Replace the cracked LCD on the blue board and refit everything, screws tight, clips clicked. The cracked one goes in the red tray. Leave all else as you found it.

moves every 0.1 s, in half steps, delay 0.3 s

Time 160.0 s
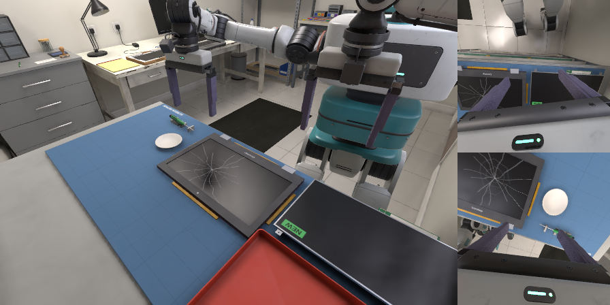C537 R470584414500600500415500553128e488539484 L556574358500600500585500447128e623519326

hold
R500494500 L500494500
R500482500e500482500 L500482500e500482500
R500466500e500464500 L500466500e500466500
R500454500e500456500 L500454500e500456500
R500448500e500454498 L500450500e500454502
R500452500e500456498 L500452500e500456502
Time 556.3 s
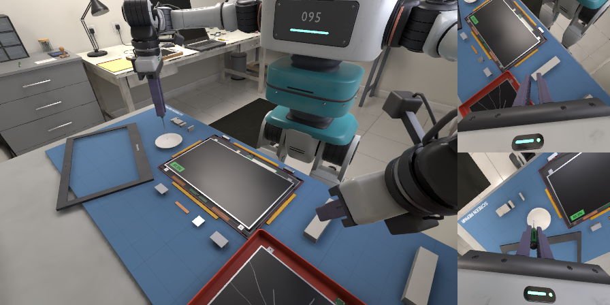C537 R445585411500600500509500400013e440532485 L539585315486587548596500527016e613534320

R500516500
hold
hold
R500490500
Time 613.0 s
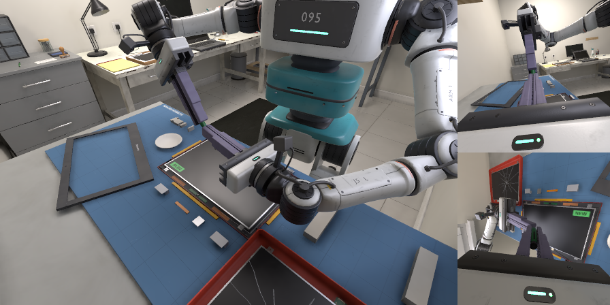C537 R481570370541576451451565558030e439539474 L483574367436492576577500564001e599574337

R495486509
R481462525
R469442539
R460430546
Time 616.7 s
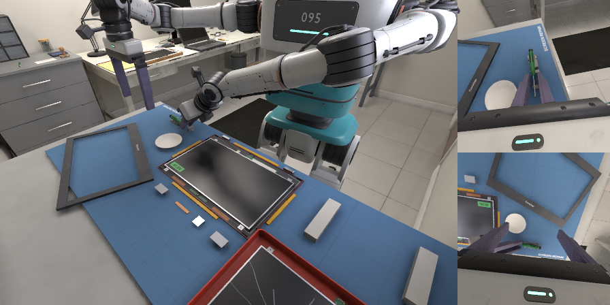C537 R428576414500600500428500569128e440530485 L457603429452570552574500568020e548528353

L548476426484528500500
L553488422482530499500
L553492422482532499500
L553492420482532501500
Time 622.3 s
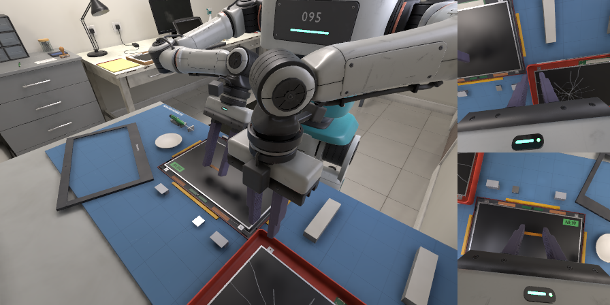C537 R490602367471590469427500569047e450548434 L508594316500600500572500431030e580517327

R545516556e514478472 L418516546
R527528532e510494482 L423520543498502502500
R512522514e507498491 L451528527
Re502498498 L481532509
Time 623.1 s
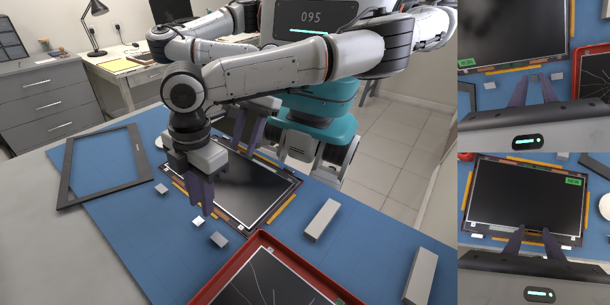C537 R505605386471591469428500569047e453539426 L481602331500600500572500430030e555526345

hold
hold
hold
R500506500500502500500 L498514500
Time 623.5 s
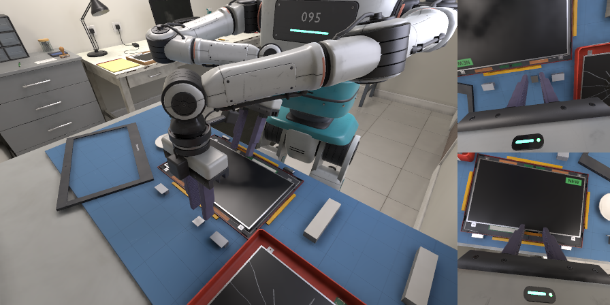C537 R505605386471591469428500569047e453539426 L481603331500600500572500430030e554526346

R500512498 L498528500
R500514498 L500532500
R500512500 L500524500500500500470
R500512502 L500512500
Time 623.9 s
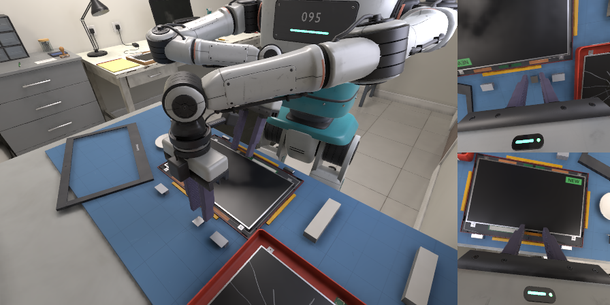C537 R505607386470591470428500570047e453540426 L481606331500600500572500430030e554528346

R500514502
R500514502
hold
hold
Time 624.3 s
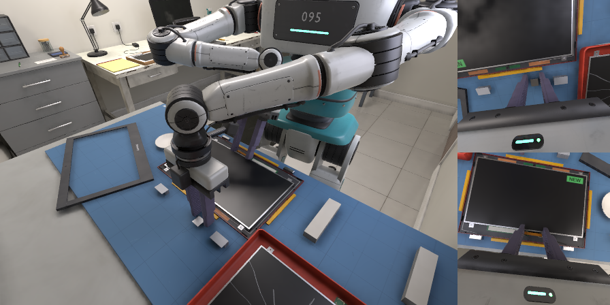C537 R505608386470590469428500570047e453540426 L481609331500600500572500430030e554530346

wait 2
R500510502
R500508500
R500504500
R500500500500500500510
R500500500500500500507
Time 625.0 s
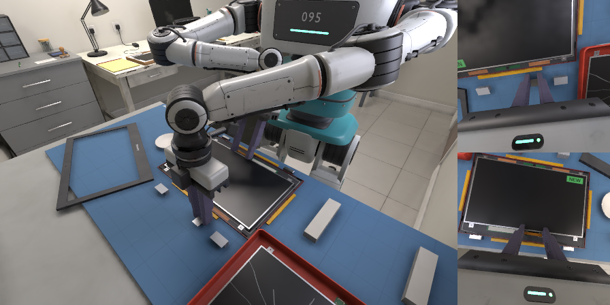C537 R505608386470590469428500570047e453540426 L481609331500600500572500430019e554530346

hold
hold
R500494500
R494468503
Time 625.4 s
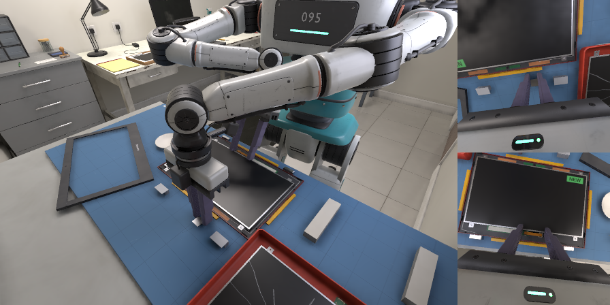C537 R505608386470590469428500570057e453540426 L481609331500600500572500430019e554530346

R483446509500502500500e482450513
R451454523503506495500e461438554
R421472538505508491478e439452610 L500496502
R404484548507508491500 L506476511
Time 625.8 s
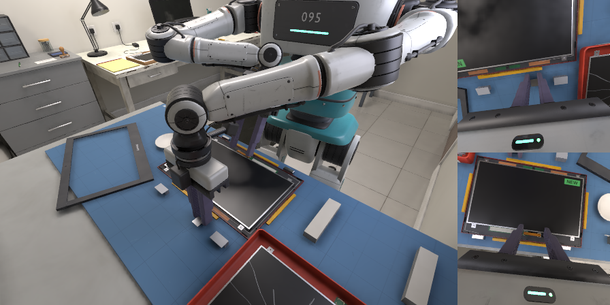C537 R504601387470590469429500570054e451535427 L481609331500600500572500430019e554530346

R402488551507510491500 L514456526
R406490548507510491500 L532466552
R406490548507510493500 L548488578
R402490547507510493500 L554498591
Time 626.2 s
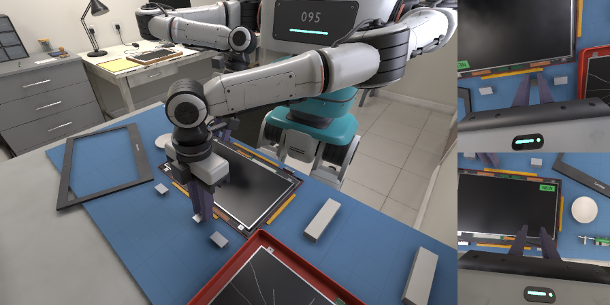C537 R484597396475594475433502574032e440527455 L482604334500600500572500430019e556526343

R399492545507510491500 L556500593
R399494543507510491500 L556500595
R399496541507508493500 L556500595e515480492
R399500539509508493500 L554500595e506478499
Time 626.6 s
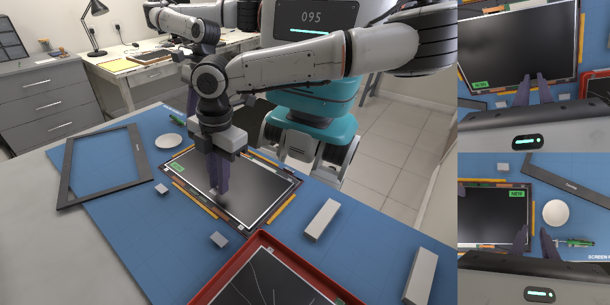C537 R463595406480596481439503579032e440526484 L493603352499600499572500430019e565520336

R396502537509510491500 L554500595e499482504
R396504535507510493500 L554500595e495484507
R396506533507510493500 L554502591
R396506533507510493500 L540512567
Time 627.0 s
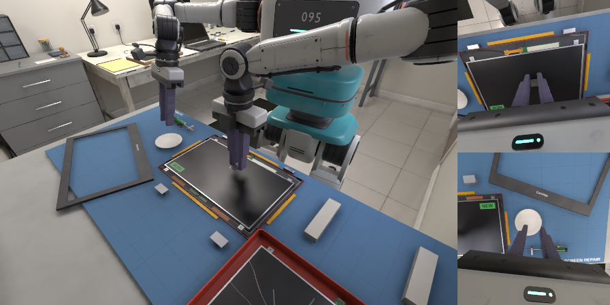C537 R441594415487598488445502583032e443526498 L505602373499600499572500430019e567515335

R395506531507508493500 L522524539
R397506531507508493500 L509522517
R397506531507510493500e489494469 L503510506e498504500
R398506533507510493500
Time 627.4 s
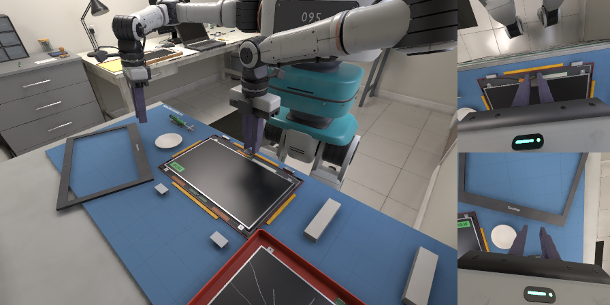C537 R418596422493600494451502587032e444527499 L514605388500600500572500430019e565515337

R401508530507508493500
R432522520505506495500
R469534509
R490528501
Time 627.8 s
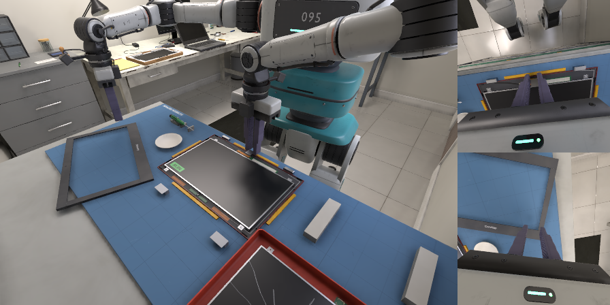C537 R396597429500600499457501590032e441526490 L514606388500600500572500430019e564515337

R498516500
R500508498
R500504500
hold
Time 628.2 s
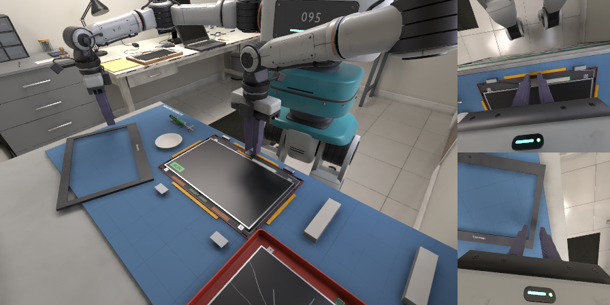C537 R392602430500600500458500591032e440528487 L514606388500600500572500430019e564515337

hold
R500516498 L500506500
R500532498 L500514498500498500500
R500534498 L500516498
R500524500500500500468 L500514500
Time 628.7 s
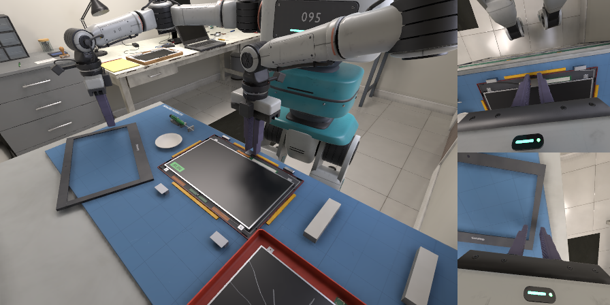C537 R392603430500600500458500591032e440528487 L514606388500600500572500430019e564515337

R500512500 L500514500
L500516502
hold
hold
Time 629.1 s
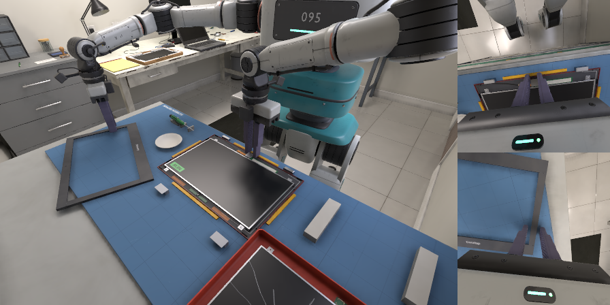C537 R392609430500600500458500591032e440530486 L514609388500600500573500431019e564517337

hold
hold
hold
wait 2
R498502498
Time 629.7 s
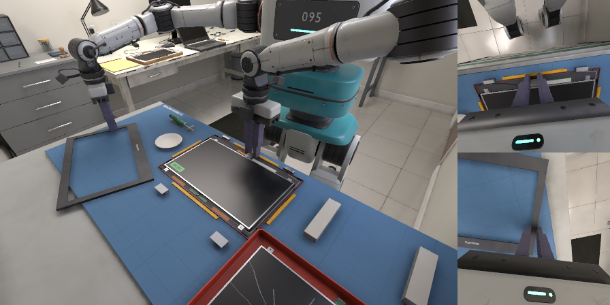C537 R392609430500600500458500591015e440530486 L514609388500600499573500431019e564517338

R496502499
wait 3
L500512502
L500508500
L500504500500500500500
L500500500500498500511
hold
L500500500500500500500
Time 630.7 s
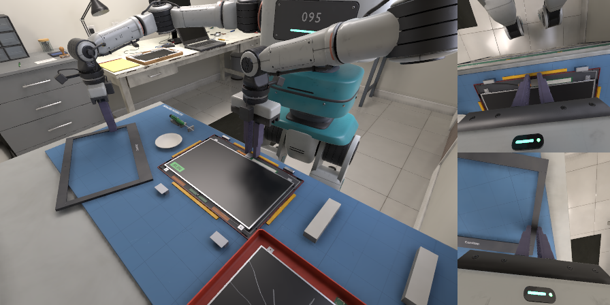C537 R392609430500600500458500591015e440530486 L514609388500600499573500431019e564517337

hold
hold
hold
R502498500 L500494500
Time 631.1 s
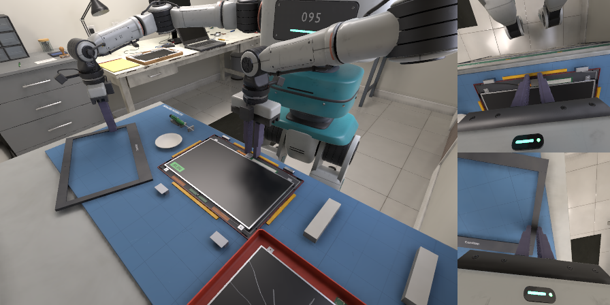C537 R392609430500600500458500591015e440530486 L514609388499600499573500431030e564516337

R504472497 L500468498
R511446494500498500500 L505442493500500500470
R544452483500494500500 L524442468
R579474472500490500500 L544456441
R598490464500486498500 L557470421
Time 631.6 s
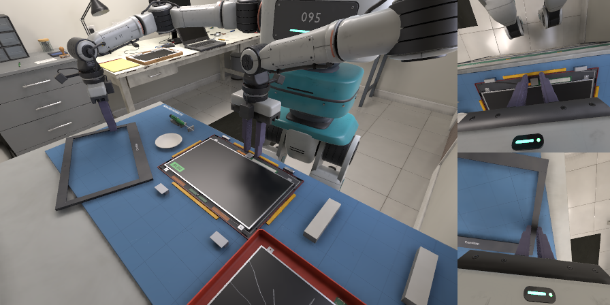C537 R393604429500600500457500590015e440528487 L514602387499600499573500431030e566513337

R601498461500486498500e502494512 L562482414
R602502463500486498500e499496504 L560488410
R602500463498486498500e498498498 L553490407
R602500463497486496500e495500491 L542492401
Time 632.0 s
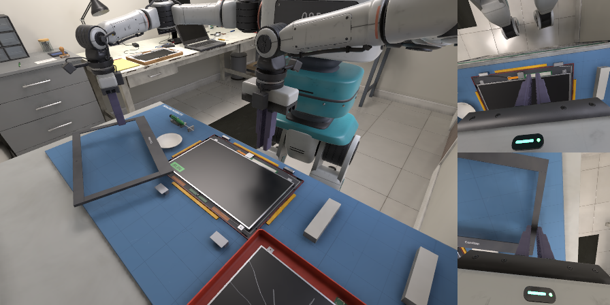C537 R409600423499600501450499587015e441527491 L524595374499600500573501431000e584509327

R602500463499488496500e493500479 L525496395
R602502463500486498500e490500471 L509502392500500498500
R600500463500486498500e493500463 L497504395
R599500461500486498500e489500455 L492504414
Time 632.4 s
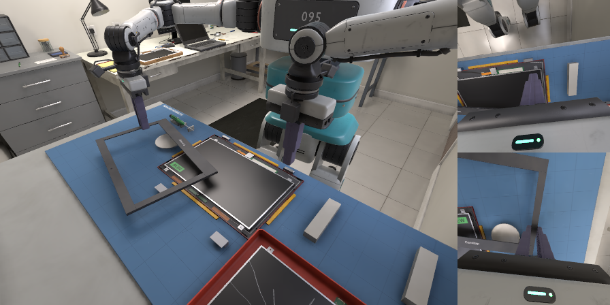C537 R431600415499600500442499581015e441527489 L535593353499600500573501431000e603510322

R600500463500486498500e492500447 L493504438
R600500463500486498500e491500441 L495502466
R594502466500488498500e495500438
R565518476498492498500e499506454
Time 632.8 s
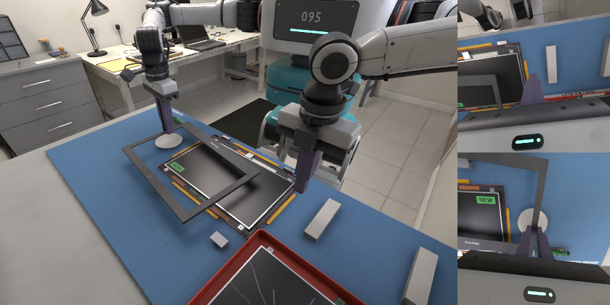C537 R453600407499600501434499575015e439527478 L534594333500600500573500431000e607512321

R531530489498496498500e501508478
R510524497e500510498 L500500502500502500500
Re500502500
L500500500
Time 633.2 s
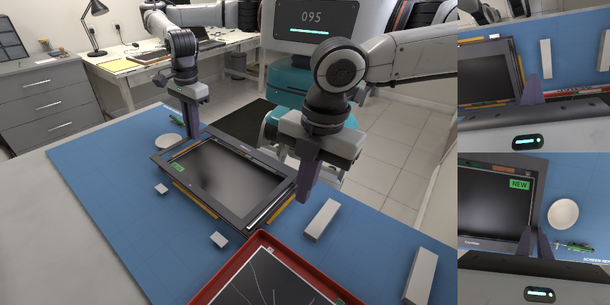C537 R470603401499600501428499570015e438528468 L534594330500600500573500431000e607512321

hold
R500498500500500498500
hold
R500504500
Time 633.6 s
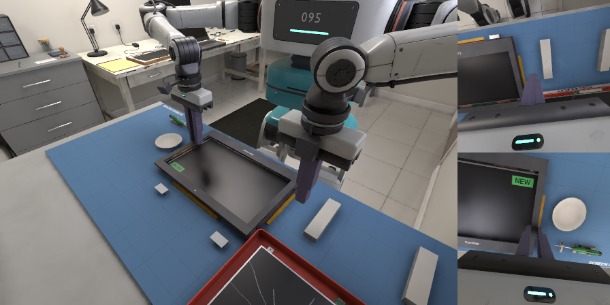C537 R471605401500600500428500569015e438528468 L534594330500600500572500431000e607512321

R502512502
R505514503
R507508505
R505504503
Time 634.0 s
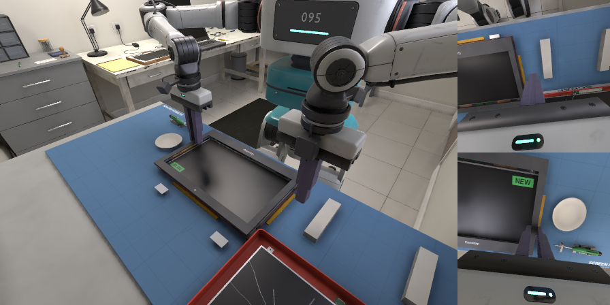C537 R471605401500600500428500570015e438528468 L534594330500600500572500431000e607512321

R502506502
R500506500
R500504500
hold
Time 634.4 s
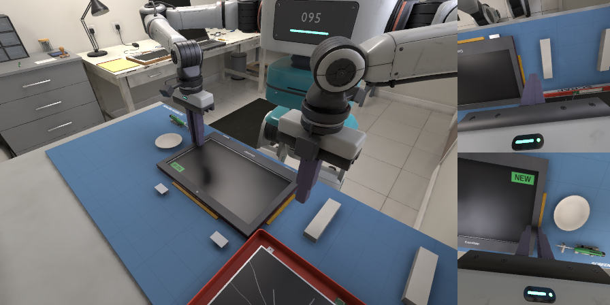C537 R472607402500600500428500570015e438529468 L534594330500600500572500431000e607512321

hold
hold
R500500500500500500517
hold
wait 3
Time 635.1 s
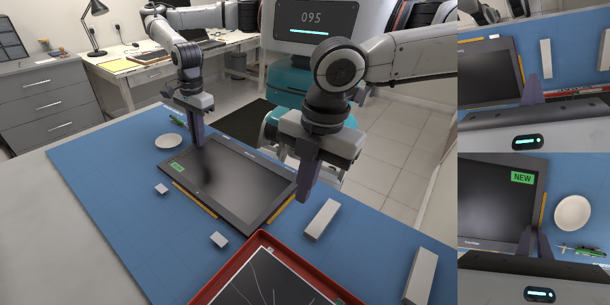C537 R472608402500600500428500569015e438529468 L534594330500600500572500431000e607512321

hold
R500498500 L498502502
R500488500 L488514512
R497476496 L475526522
R486480486 L466536529
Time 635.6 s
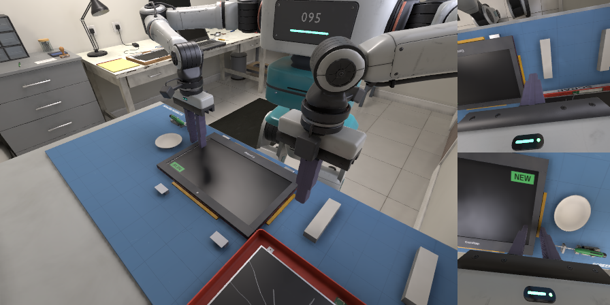C537 R472608402500600500428500569032e438529468 L534594330500600500572500431000e607513321

R474490475 L462538534
R470496472 L470532529e458508506
R474498473 L479524519
R486500484 L489512510
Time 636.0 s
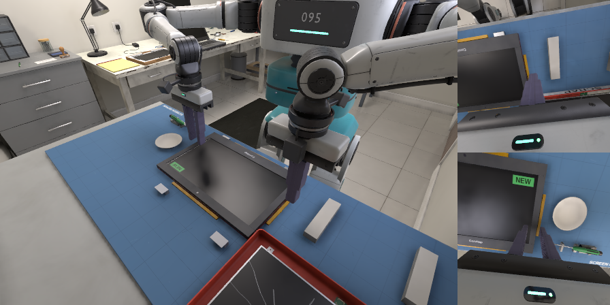C537 R470604400500600500428500569032e438528467 L528600335500600500572500431000e598516322

R495500495
hold
R498500500500500500468
hold
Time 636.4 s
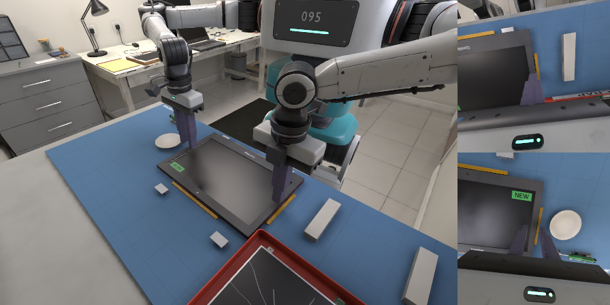C537 R465604395501600500428500569032e438528465 L524604339500600500572500431000e595516322

R500500500
hold
hold
hold
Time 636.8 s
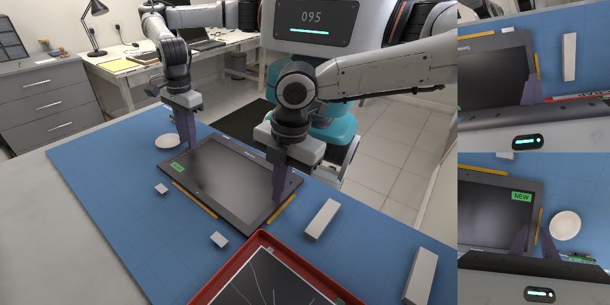C537 R465604395501600500428500569032e438528465 L524604339500600500572500431000e595516322

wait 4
R502500500
hold
hold
R500500502
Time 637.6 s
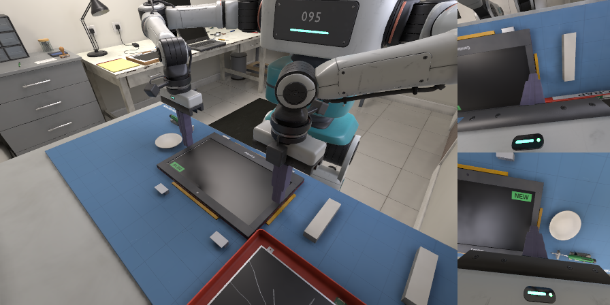C537 R465604395500600500428500569000e438528465 L524604339500600500572500431000e595516322

hold
L500502500
R500510500 L500510500
R498520500 L500520500
R498520500 L500520500
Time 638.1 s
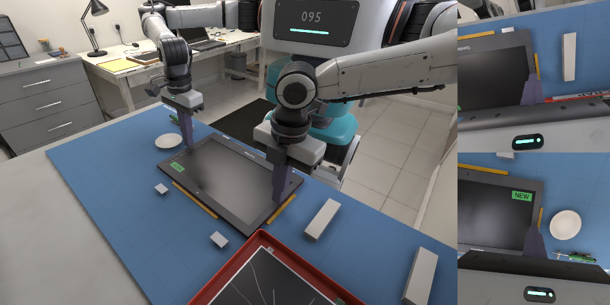C537 R466604396500600500428500569000e438528465 L524604339500600500572500431000e595516322

R500516500 L498514500
R500514500 L498512500
R500516500 L498518500
R500516500500498500500
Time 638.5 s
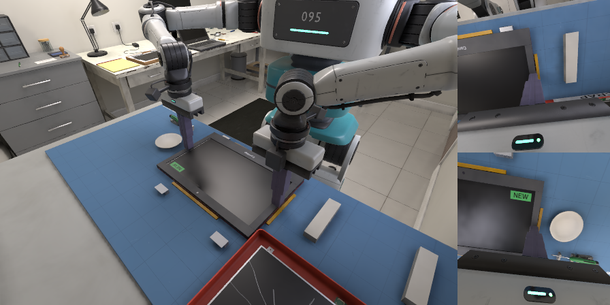C537 R465607395500600500428500569000e438529465 L524607339500600500572500431000e594518322

R500516500
hold
hold
R500488498 L496484499
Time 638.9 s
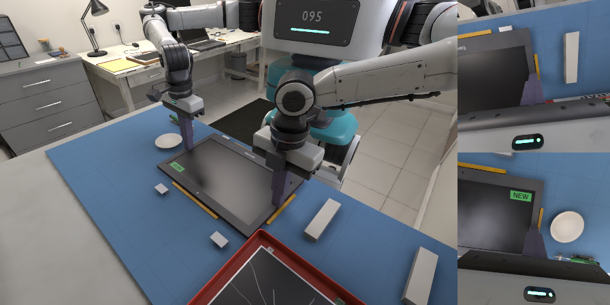C537 R465607395500600500428500569000e439529465 L524607339500600500572500431000e594518322

R499464492500500500540 L487458494500500500540
R491454463498500500540 L458450474500498500540
R484462432500500500540 L427466456500498500540
R477480410502500500540 L411484442500500500540
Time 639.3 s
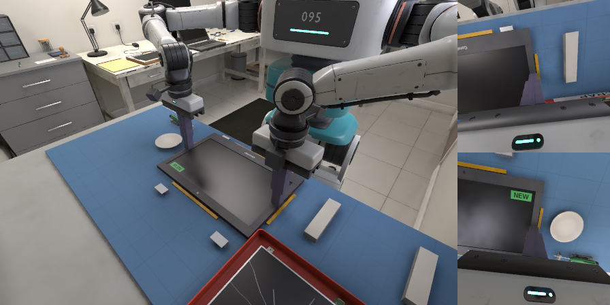C537 R465604395500600500428500569000e438528465 L523603338500600500572500431000e594517322

R476490404500500500529 L409492441500502500527
R479494410 L411494444
R479494414 L416496450
R477498412 L440516462
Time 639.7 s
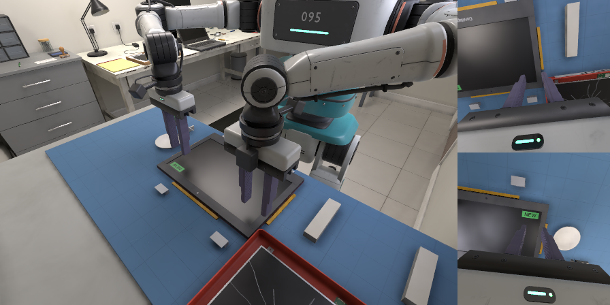C537 R461599377500600501428500569050e441526449 L506598327501600500572500431050e579518328

R477502410 L471538480
R485518438 L491534491
R494536473 L497514496
R495532495
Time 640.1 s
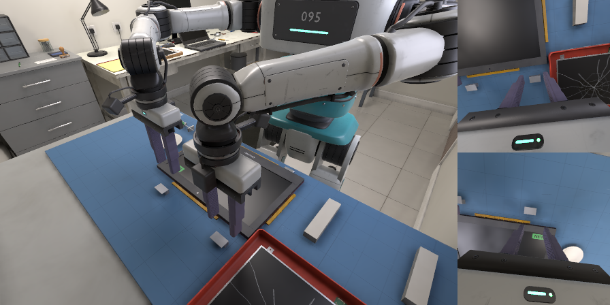C537 R456598358501600501428500569050e448527432 L493602319501600501572500431050e565524336

hold
hold
hold
R498516498 L500516498
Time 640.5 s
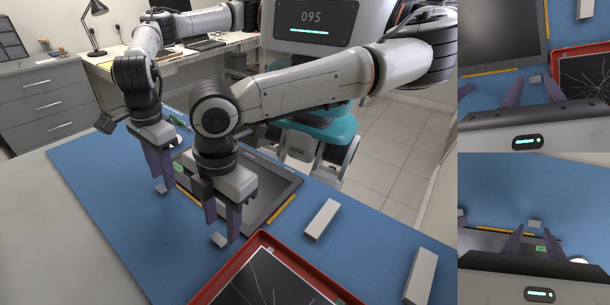C537 R455603355500600500428500569050e450530429 L492603319500600500572500431050e565525336

R498530498 L499530494
R500532500 L499532496
R498524500 L500522498
R500512500 L500512500
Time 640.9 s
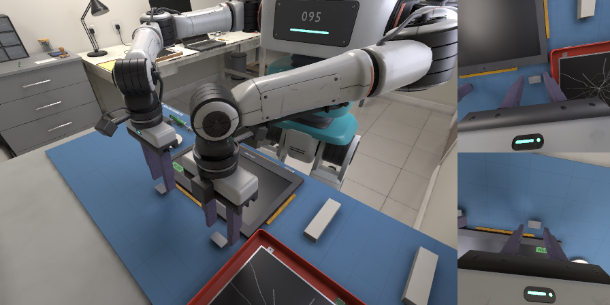C537 R455606355500600500428500569050e450531429 L492607318500600500572500431050e564527336

R500504500
hold
R500500500500502500460 L500500500500500502460
R500500500500502500460 L500500500500500502460
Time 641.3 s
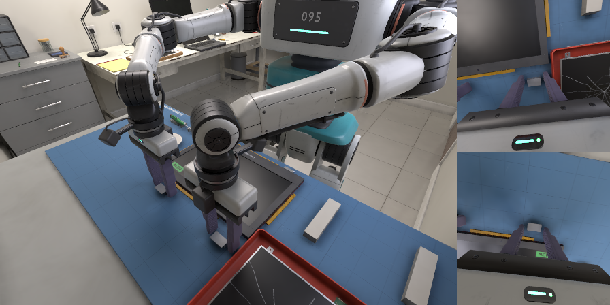C537 R455610354500600500428500569050e450533429 L492610318500600500572500431050e564529337

R500500500500500500460 L500498500500500500460
hold
R500500500500500500466 L500500500500500500462
hold
